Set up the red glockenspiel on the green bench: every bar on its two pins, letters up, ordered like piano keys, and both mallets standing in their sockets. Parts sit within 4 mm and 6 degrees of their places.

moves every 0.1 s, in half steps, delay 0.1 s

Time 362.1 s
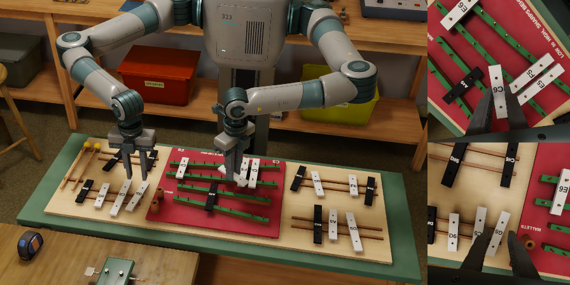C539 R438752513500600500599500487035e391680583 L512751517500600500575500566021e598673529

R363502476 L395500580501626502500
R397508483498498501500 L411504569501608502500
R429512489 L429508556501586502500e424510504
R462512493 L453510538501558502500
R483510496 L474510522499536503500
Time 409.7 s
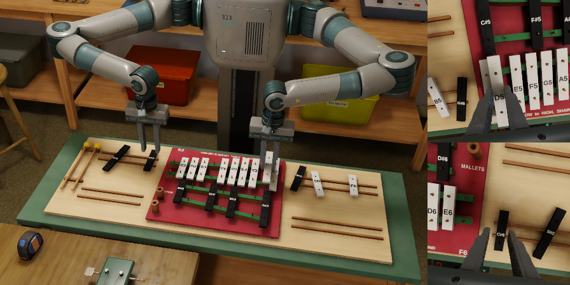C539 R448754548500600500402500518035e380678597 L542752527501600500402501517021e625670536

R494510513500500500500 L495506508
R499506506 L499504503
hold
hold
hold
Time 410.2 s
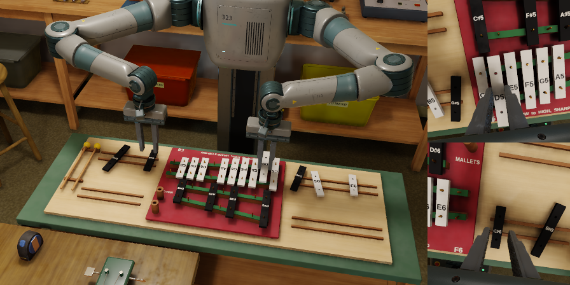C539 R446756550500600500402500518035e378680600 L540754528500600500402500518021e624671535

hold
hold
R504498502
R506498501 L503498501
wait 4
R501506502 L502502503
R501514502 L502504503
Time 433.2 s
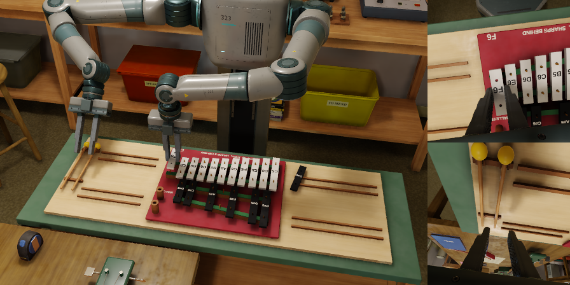C539 R394751539488571431598500482036e361682656 L467753536500600500599500484021e552675534

R496520505
hold
hold
L503498501
hold
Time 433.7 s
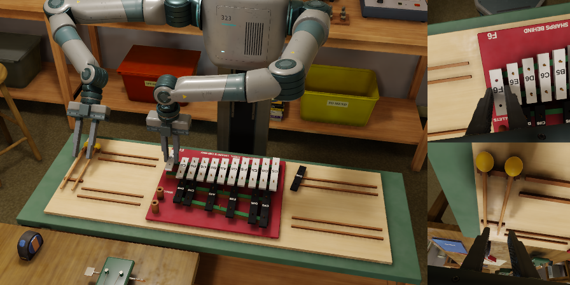C539 R392755540487571431598500482036e362682657 L466754535500600500598500482021e551676534

hold
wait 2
R504496500 L507498503e500498500
R507496500 Le500498500
hold
hold
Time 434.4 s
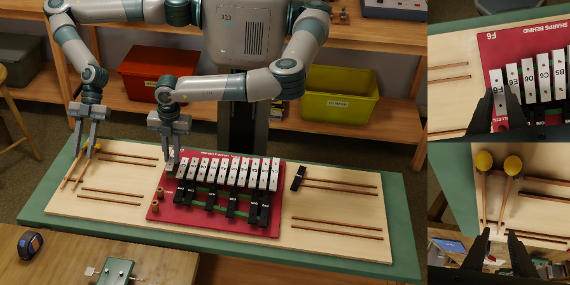C539 R393755539487571431598500482036e362682657 L466754535500600500598500482021e551675534

R503498501
L503498501
hold
R503498501
R503504501497500499500 L504500502
R501512502 L503504501
R501520502 L501508502
R501526502 L501510502
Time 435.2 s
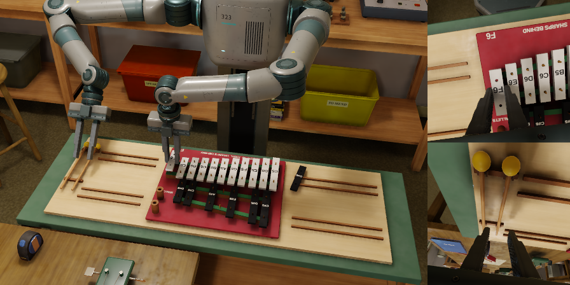C539 R393756539487571430598500482036e362682656 L467754535500600500598500482021e551675534

R503530501 L501512502
R503530501 L501512502
R503530501 L501512502
R502528503 L501510502499502503500
R502524503 L501510502
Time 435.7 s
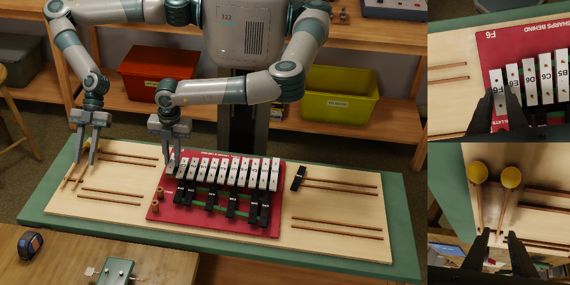C539 R393762539487570430598500482036e362684655 L466757535500600500598500482021e551677534

R502520503
R503514501 L503504501500500500500
R501508502 L503502501
R501504502
hold
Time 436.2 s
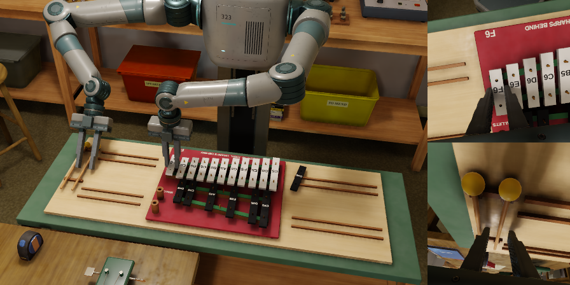C539 R393767539487570430598500482036e362685653 L466759535499600500598501482021e551678534

hold
hold
R503498501500500500465 L502498503500500500514
hold
hold
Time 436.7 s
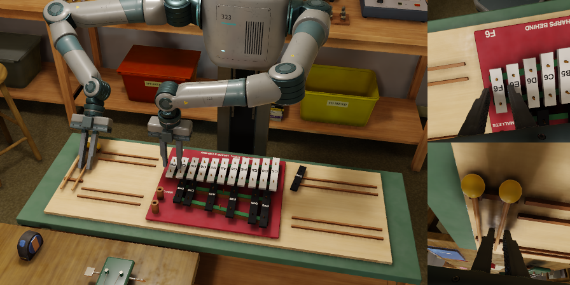C539 R393767539487570430598500482007e362685653 L466759535500600500598500482035e551679534

hold
R501494502 L503496501
R501486502 L503490501
R504470502 L503482501
R504448502 L504470502
R504428500501502502500 L507466503
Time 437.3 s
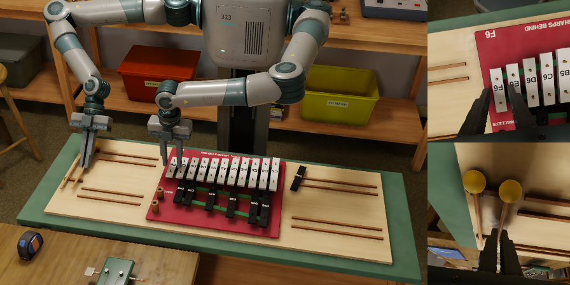C539 R393765539488571430598500482006e362685654 L466758535500600500598500482035e551678534

R508406495506506498500e499488503 L517466501e512476497
R520394487515514497500e498474463 L533474500500502500500
R534386476526526493500e504466410 L560484497500504500500
R551384465537540488500e513456354 L586492497500506500500
R566388458549550483500 L613498494500506500500
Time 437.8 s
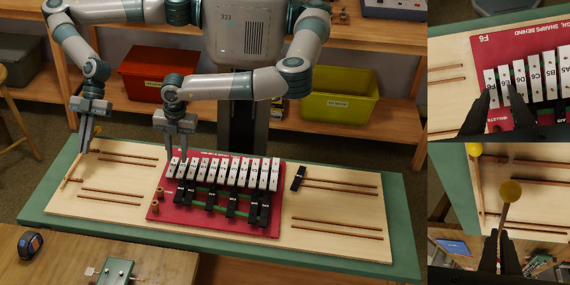C539 R396746536483576438596499473006e362681651 L472752535500600500598500480035e556673533

R578398455554558477500e553432290 L629498493501508502500
R586414452557562470500e570434291 L637498495500508500500
R592430450557564466500e581442308 L638498497502508499500
R597452447551564460500e586460330 L638498497502508499500
R598472446547564455500 L640498495502510499500
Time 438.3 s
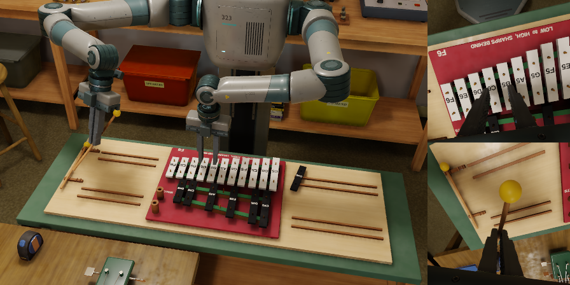C539 R411728526483596479577499436006e371669613 L498752533499600499597501475035e580672528

R601486442541564452500 L640500495502510499500
R602492441536564448500 L640500495502510499500e637496516
R605496437531564444500 L640500495502508499500
R604496433524564442500 L640498495499508498500
R604494428519564438500 L640498495499508498500
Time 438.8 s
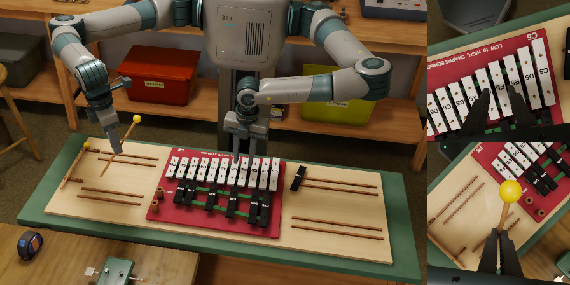C539 R431726514516598507540500409006e386668589 L526753532499600500595501469035e608671530

R602492425514564436500 L640498495499508498500
R597490425507564436500 L640500495502508499500e629500552
R589490428503560441500 L635500496502510499500
R574492438498550449500 L625504495502508499500
R556496450496540460500 L608508497500508500500
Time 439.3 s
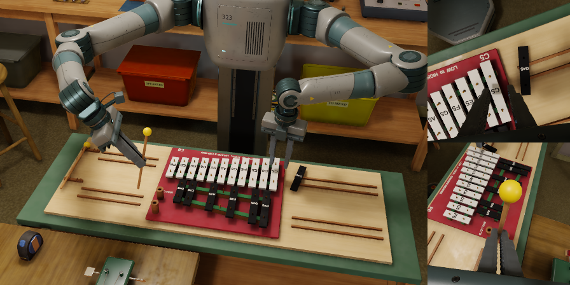C539 R451725498558582499498500400006e392678582 L554753530499600500593501463035e636671540

R536498467497526473500 L582512497
R520500483497516485500 L555514500
L531512499501502497500
R503502498 L514510500
R501500502499500498500
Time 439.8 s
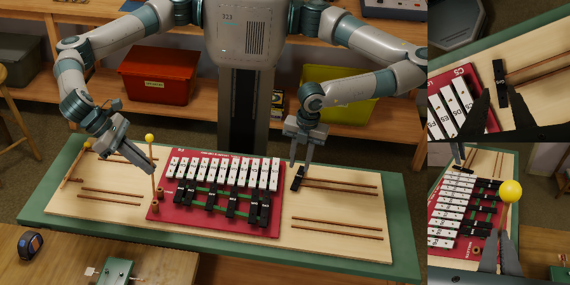C539 R457725493568572488482500402006e390684584 L568755529499600500592501460035e650673549

R501500502
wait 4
R499498503 L499498503
L498498504
hold
R499498503
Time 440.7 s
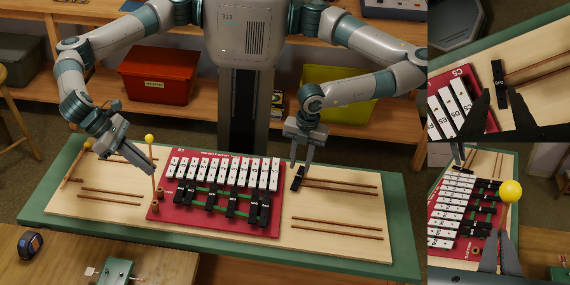C539 R457725492569571488482500402006e390684584 L568756529500600500592500460035e650674549

hold
hold
R499504503 L501504502
R499512503 L501508502
R499522503 L503516501
R501528502 L503520501
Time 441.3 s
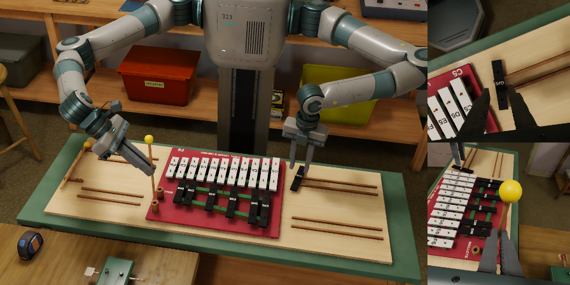C539 R457727493569571488482500402006e390685584 L568757530500600500592500460035e650674548

R501532502 L503524501498500501500
R501534502 L503524501
R501536502 L503526501
R503536501499502503500 L503526501
R504536502 L501524502
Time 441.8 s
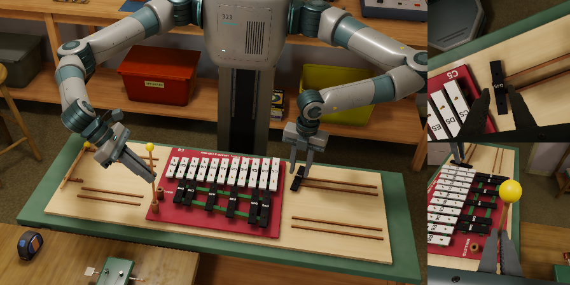C539 R457734492569572487482500402006e391688584 L569762529499600500592501460035e650677549

R506530501499500503500 L501522502
R504526502501500502500 L501518502
R503522501 L501516502
R501516502
R501510502 L499508503
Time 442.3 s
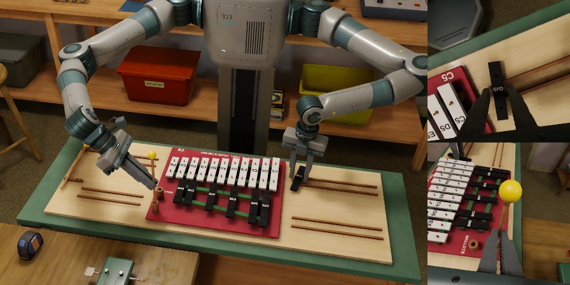C539 R457740492567573488482500402006e391691584 L569767529499600500592501460035e650679549

hold
hold
hold
hold
R502500503500500500530 L501498502500500500465
hold
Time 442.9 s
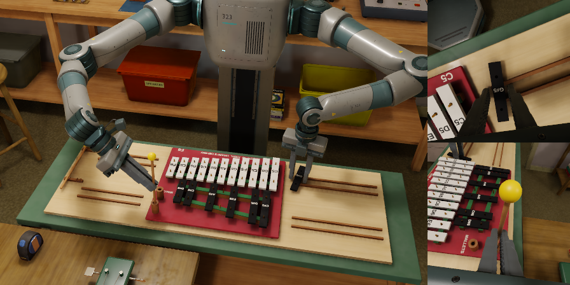C539 R457741492568573488482500402006e391691584 L569767529499600500592501460035e650680549

hold
R501498502
R498496504498498501500 L501494502e495490496
R494496506499498503500 L501486502
R481498515501492509500 L500470500
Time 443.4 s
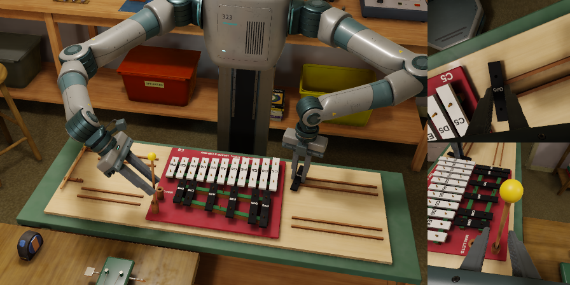C539 R458741492567573488482500402036e391692584 L569767529499600500592501460021e650680549

R466500529503482519500 L498450501
R443502549503468531500 L494436499
R424504566502454547500 L485430495500498500500
R401506578498444556500 L467436486500496500500
R388506584493436564500 L443446475500494500500
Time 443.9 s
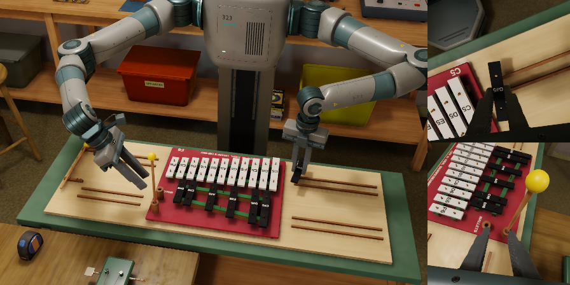C539 R448742500553585500501499400036e391687583 L567757529499600500592501461021e650674549

R380504587487434565500 L421464466500492500500
R378502584483432566500 L402478456500490500500
R377502582476432566500e447454562 L391490449500488500500e389494443
R379502578471430562500 L385496448500488500500e382494446
R381506574464430559500 L383498447498488501500
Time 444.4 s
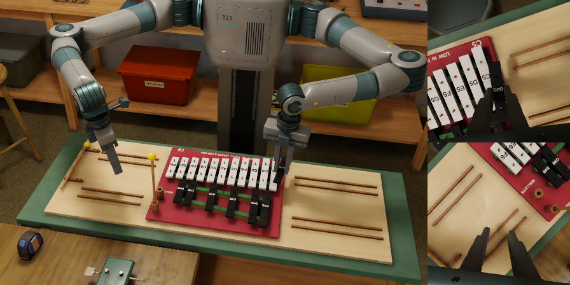C539 R424743517509600503547499412036e384677591 L550751520500600501594501467021e635671540

R385512572458432553500 L382498446497488499500
R388516570453432549500 L380496447497488499500
R391520568449432543500e424518680 L382498446498488501500
R399524565446432537500 L384498446498488501500
R407524562444434531500 L388500448498488501500
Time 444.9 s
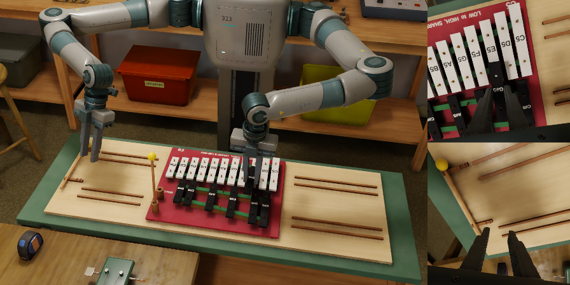C539 R399747530479593468583499444036e368676619 L526751509500600501597500475021e610671531

R421524558447440525500 L400504455498488501500
R436524548453450519500 L418508462
R456522538465462513500 L441510471497494502500
R476522525478476507500 L465512480497496502500
R490518514488486503500 L484510489
